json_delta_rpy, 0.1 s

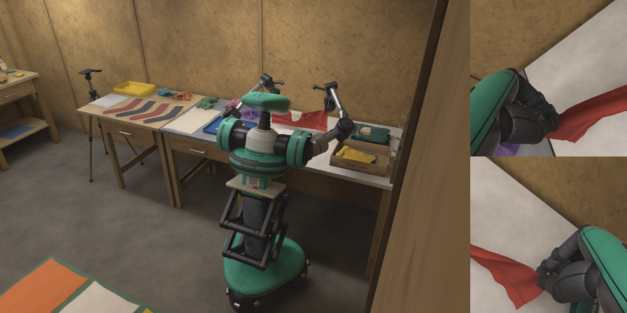R 698 -176 197, -7 8 -99, 100 6 -6, 0, tips 16 40 124, 22 51 126, 4 48 125, -12 47 122, -28 49 110. L 696 172 201, -6 -7 -100, -100 5 5, 0, tips 13 -42 125, 20 -48 125, 4 -53 127, -12 -47 121, -28 -49 109. Base. Camera -1386 -656 1164, 74 42 -53, 46 -88 -5

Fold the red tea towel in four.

{"right": {"grip": 0.01}, "left": {"position": {"x": 0.4, "y": -0.6, "z": -0.3}}}
